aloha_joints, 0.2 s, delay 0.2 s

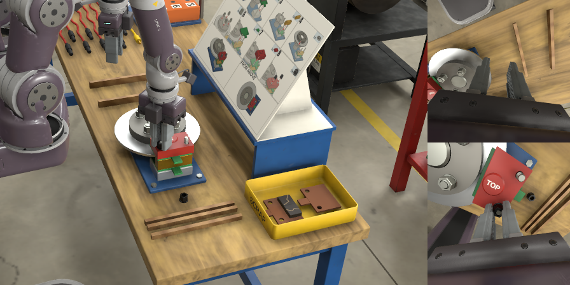R joints -15 14 42 108 0 17 157, 352 -109 114, 0 0 -100, 61 -79 0, 16. L joints -3 2 32 120 0 26 -30, 332 176 190, 0 0 -100, 54 84 0, 31. Torso joints 747. Base. Camera -112 -1325 1070, 35 72 -59, 91 -40 6
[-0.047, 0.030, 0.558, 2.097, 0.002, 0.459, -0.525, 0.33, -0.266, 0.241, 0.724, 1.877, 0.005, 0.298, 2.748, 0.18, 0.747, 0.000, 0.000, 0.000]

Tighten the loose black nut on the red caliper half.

[-0.047, 0.030, 0.558, 2.097, 0.002, 0.459, -0.525, 0.34, -0.267, 0.238, 0.724, 1.880, -0.006, 0.292, 2.621, 0.32, 0.747, 0.000, 0.000, 0.000]
